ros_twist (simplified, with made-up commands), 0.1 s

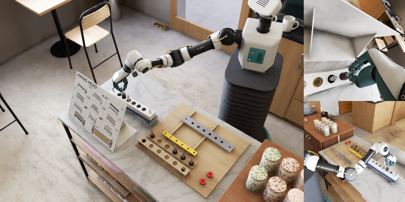R 484 -681 962, -2 2 -100, 59 -81 -2, 4, tips 16 34 124, 24 53 126, 6 53 125, -10 43 56, -22 42 51. Base. Camera 1520 45 2160, -61 -32 -73, -40 91 -6

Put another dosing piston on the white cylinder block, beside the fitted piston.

twist: {linear: {x: 0.005, y: 0.000, z: -0.062}, angular: {x: 0.03, y: 0.04, z: 0.00}}
gripper: {position: 0.000}
thumb: {thumb_x: 0.000, thumb_y: 0.000, thumb_z: 0.000}
index: {index_x: 0.000, index_y: 0.000, index_z: 0.000}
middle: {middle_x: 0.000, middle_y: 0.000, middle_z: 0.000}
ring: {ring_x: 0.000, ring_y: 0.000, ring_z: 0.000}
little: {little_x: 0.000, little_y: 0.000, little_z: 0.000}
cmd_vel: {linear: {x: 0.000, y: 0.000}, angular: {z: 0.00}}
